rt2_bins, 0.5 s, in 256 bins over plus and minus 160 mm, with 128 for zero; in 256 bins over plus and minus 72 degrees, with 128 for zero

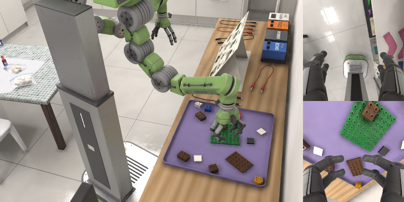R 66 -646 86, -5 -9 -99, 85 -53 0, 40, tips 18 -28 130, 18 28 131, -18 28 131, -18 -28 131. L 580 51 107, 0 0 -100, 0 -100 0, 126, tips 18 74 147, 18 -74 147, -18 -74 147, -18 74 147. Base. Camera -808 -1023 1068, 58 51 -64, 61 -79 -9

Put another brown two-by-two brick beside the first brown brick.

0 38 114 111 111 139 117 174 128 128 128 128 128 128 128 128 128 128 128 128 128 128 128 128 128 128 0 128 128 128 128 128 128 128 128 128 128 128 128 128 128 128
